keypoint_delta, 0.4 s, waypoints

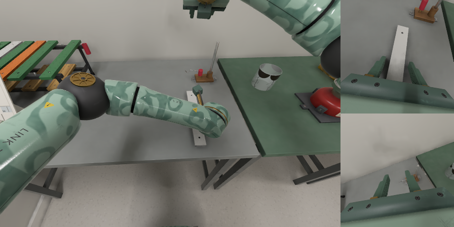R 97 147 528, 8 62 78, 99 1 -11, 43. L 101 438 357, -2 71 70, 100 0 3, 62. Base. Camera 458, 0 78 63, 100 0 0

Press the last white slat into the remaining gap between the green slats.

R500500500 L500500500467501498533501500 B500500500
